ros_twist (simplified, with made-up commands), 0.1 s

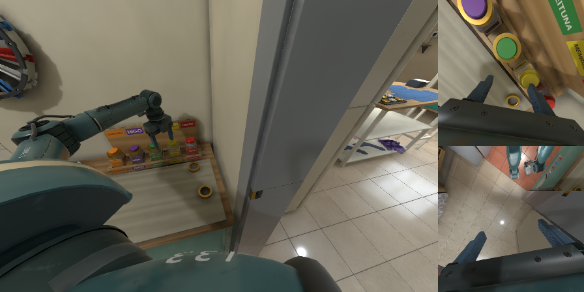R 348 -229 1291, 0 0 -100, 0 100 0, 110. L 455 524 960, 1 1 -100, 99 -12 1, 73. Base. Head 29 40. Camera 104 40 1391, 67 36 -64, 48 -88 0

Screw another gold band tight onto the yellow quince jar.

right_twist: {linear: {x: 0.000, y: 0.000, z: 0.000}, angular: {x: 0.00, y: 0.00, z: 0.00}}
right_gripper: {position: 0.110}
left_twist: {linear: {x: 0.034, y: -0.199, z: -0.008}, angular: {x: 0.01, y: 0.00, z: 1.93}}
left_gripper: {position: 0.073}
cmd_vel: {linear: {x: 0.000, y: 0.000}, angular: {z: 0.00}}
head: {pan: 0.00, tilt: 0.00}
